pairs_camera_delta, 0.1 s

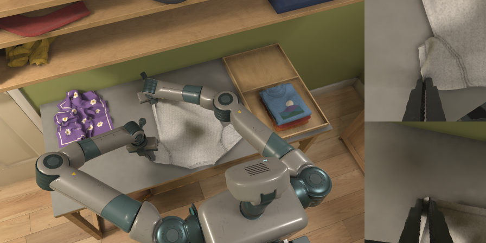R -152 -106 1637, -7 15 99, 94 -31 11, 13. L -139 167 1476, 21 48 85, 98 -10 -19, 4. Base. Camera 2191, -1 -49 -87

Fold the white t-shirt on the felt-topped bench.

R: position x=+4 y=+0 z=+3 rotation rx=+0.0 ry=+0.2 rz=-0.2 grip=+1 | L: position x=+0 y=+0 z=+0 grip=+1 | base forward=+0 left=+0 turn_left=+0.0
